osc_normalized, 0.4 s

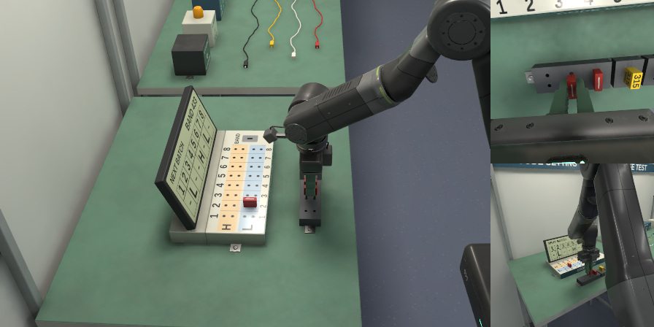R 496 -228 57, 0 0 -100, -5 -100 0, 11. Base. Camera 544 747 947, 7 -77 -64, -100 -4 -7

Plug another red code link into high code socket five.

[0.318, -0.127, 0.202, 0.000, 0.000, 0.000, 1.00, 0.000, 0.000, 0.000]
